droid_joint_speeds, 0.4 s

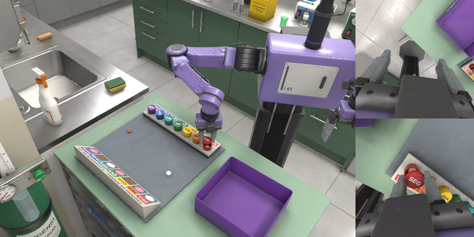R joints 124 100 56 135 -57 -115 59, 341 -362 975, 0 0 -100, 27 -96 0, 37. L joints 155 2 37 82 12 -95 65, 487 45 1206, 0 0 -100, 0 -100 0, 94. Torso joints 780. Base. Camera 1191 -340 1845, -73 -12 -67, -17 98 1

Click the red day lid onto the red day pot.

[0.00, 0.00, 0.00, 0.01, 0.00, 0.00, 0.01, 0.69, 0.00, 0.00, 0.00, 0.00, 0.00, 0.00, 0.00, 0.00, 0.000, 0.000, 0.000, 0.000]
